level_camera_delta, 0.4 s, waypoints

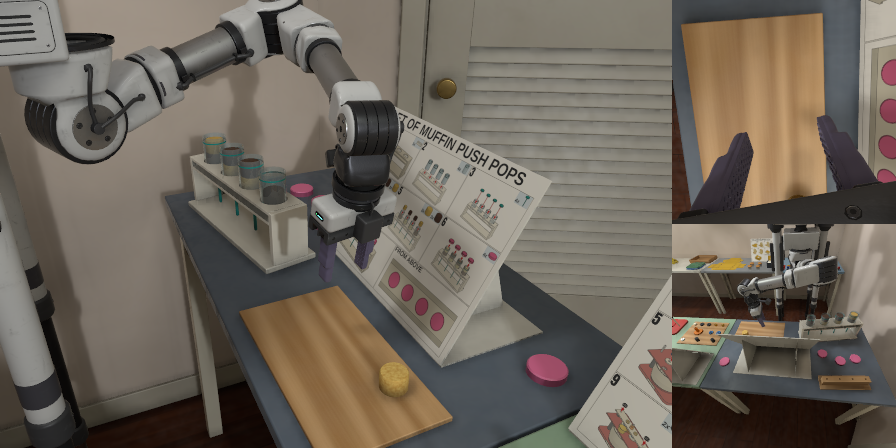R 12 423 706, -12 98 18, 82 0 57, 53. Base. Camera 550, 0 45 89, 100 0 0

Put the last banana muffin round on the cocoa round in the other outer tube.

R568568376499499500501 B500500500
